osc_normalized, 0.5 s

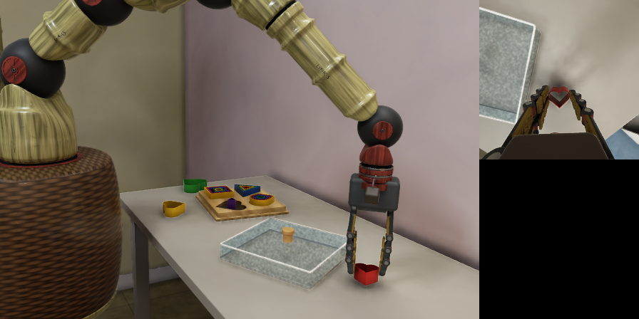R 574 -469 44, 0 0 -100, 67 -74 0, 46. Base. Camera -90 -1054 446, 51 83 -22, 86 -52 2

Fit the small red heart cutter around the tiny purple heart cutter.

[-0.019, 0.293, 0.375, -0.001, -0.003, -0.136, 0.34, 0.000, 0.000, 0.000]
